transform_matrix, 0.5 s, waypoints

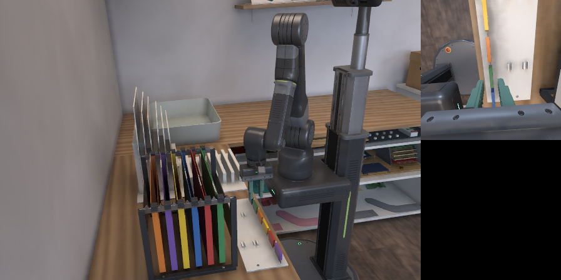R 275 157 78, 0 0 -100, 100 -1 0, 26. Base. Camera 592 1194 766, -14 -91 -40, -98 17 -5
matrix: 0.005 1.000 -0.002 0.275 1.000 -0.005 0.002 0.157 0.002 -0.002 -1.000 0.078; gripper: 0.026
base: 0.000 0.000 0.000

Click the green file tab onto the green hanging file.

matrix: 0.005 1.000 -0.003 0.276 1.000 -0.005 0.002 0.157 0.002 -0.003 -1.000 0.027
